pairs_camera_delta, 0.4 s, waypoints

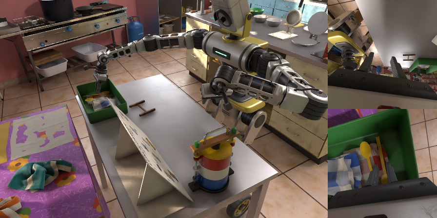R -404 -110 1481, -27 88 40, -45 -48 75, 22. L 196 -36 1026, -4 35 93, -99 9 -8, 48. Base. Camera 757, -4 -83 -56

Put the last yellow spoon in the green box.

R: position x=+15 y=-31 z=-27 rotation rx=+0.2 ry=-0.6 rz=+0.1 | L: position x=+0 y=+0 z=+0
